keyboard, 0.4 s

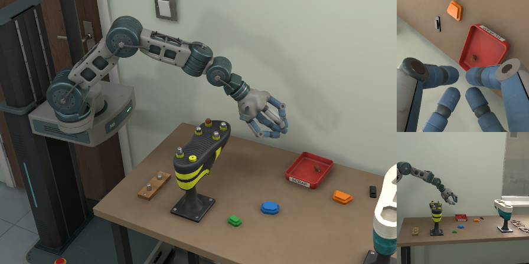R 194 970 1442, 67 73 -13, -36 47 81, 19, tips 0 -20 156, 18 0 156, 0 18 156, -18 0 156. Base. Camera 1157, -3 56 83, 100 5 0

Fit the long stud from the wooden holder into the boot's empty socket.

> a86 r62 s12 i1 e3 l6 z3 thumb 0 -6 4 index 9 0 4 middle 0 10 4 ring -9 0 4
